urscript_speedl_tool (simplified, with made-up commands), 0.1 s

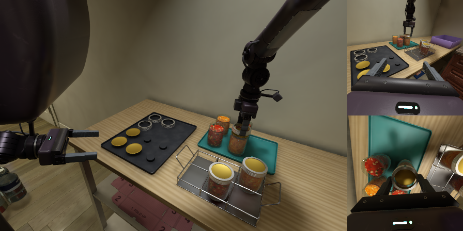R 280 350 556, 0 100 0, -22 0 -98, 70. L -233 321 398, 93 18 33, 33 0 -94, 100. Base. Camera 476, 1 48 88, 100 -3 0

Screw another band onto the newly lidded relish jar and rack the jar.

right: speedl(in_tool([-0.002, -0.001, 0.035, 0.00, 0.00, 0.00]), a=5)
right: rq_move(111)
left: speedl(in_tool([0.000, 0.000, 0.000, 0.00, 0.00, 0.00]), a=5)
left: rq_move(22)
set_base([0.000, 0.000, 0.00])
